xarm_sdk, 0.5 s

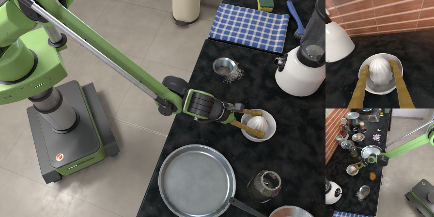R 761 784 876, 39 76 -52, 89 -46 0, 63. Camera 1018 339 1768, -46 16 -87, 41 91 -6
arm.set_servo_cartesian([760.5, 784.0, 876.2, 179.7, -58.5, 62.9])
arm.set_gripper_position(560)

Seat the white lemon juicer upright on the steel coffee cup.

arm.set_servo_cartesian([701.1, 787.5, 939.0, 179.8, -58.4, 65.3])
arm.set_gripper_position(478)
